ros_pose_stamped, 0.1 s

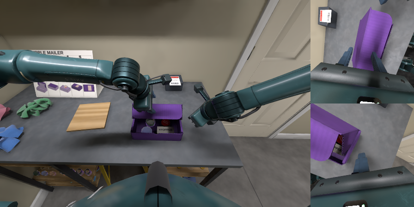R 448 -162 136, 55 10 -83, 57 -77 28, 0. L 453 18 201, 44 -27 -86, -89 0 -45, 55. Base. Head 1 43. Camera 112 2 519, 73 1 -68, 2 -100 0
right_pose: {position: {x: 0.4482, y: -0.1616, z: 0.1357}, orientation: {x: 0.896, y: 0.335, z: 0.287, w: 0.051}}
right_gripper: {position: 0.0000}
left_pose: {position: {x: 0.4527, y: 0.0179, z: 0.2011}, orientation: {x: -0.660, y: 0.702, z: -0.259, w: 0.069}}
left_gripper: {position: 0.0554}
base: {forward: 0.0000, left: 0.0000, turn_left: 0.000}
head: {pan: 0.017, tilt: 0.750}

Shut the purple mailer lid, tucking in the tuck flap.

right_pose: {position: {x: 0.4620, y: -0.1643, z: 0.1365}, orientation: {x: 0.873, y: 0.428, z: 0.232, w: 0.032}}
left_pose: {position: {x: 0.4506, y: 0.0179, z: 0.1969}, orientation: {x: -0.660, y: 0.702, z: -0.259, w: 0.069}}
left_gripper: {position: 0.0555}
head: {pan: 0.015, tilt: 0.747}
